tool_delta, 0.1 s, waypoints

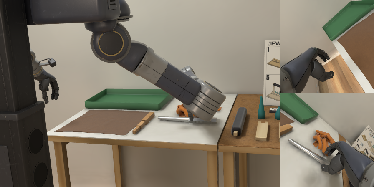R 176 466 1517, 8 98 19, 34 -21 92, 38, tips 15 20 124, 24 73 125, 6 73 125, -10 40 66, -21 39 60. L -408 399 1652, 0 100 0, -33 0 -94, 43, tips 15 -18 124, 24 -76 125, 6 -76 125, -10 -40 66, -21 -39 60. Base. Camera 1281, -2 24 97, 100 7 0

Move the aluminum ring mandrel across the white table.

R500500502499500500501t500501500i500499500m500499500r500500500l501500499 L500500500500500500501t500500500i500501500m500500500r500500499l501500499 B500500500
